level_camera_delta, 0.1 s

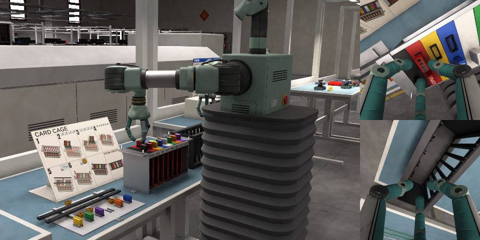R 147 377 2039, -1 100 0, -82 -1 57, 30, tips 0 -23 147, 20 12 146, -20 11 147. L -166 410 1627, 2 100 3, 56 -4 83, 36, tips 0 25 146, 21 -12 146, -26 -13 147. Base. Camera 627, 0 20 98, 100 -2 0

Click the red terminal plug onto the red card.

R500500500500500500501i499500500m500500500 L489480461500500500499t500500500i501500501m503500500 B500500500
